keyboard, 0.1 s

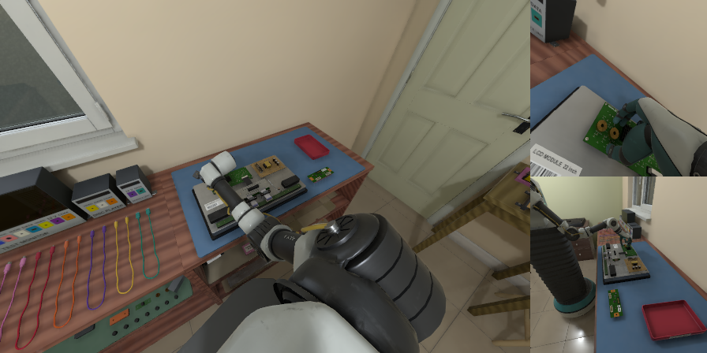R -214 630 564, 0 100 -1, -51 1 86, 39, tips 15 20 125, 24 72 126, 7 76 126, -10 41 65, -22 39 58. Base. Head -46 46. Camera 713, 0 72 69, 100 -1 0

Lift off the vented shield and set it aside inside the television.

> r6 x2
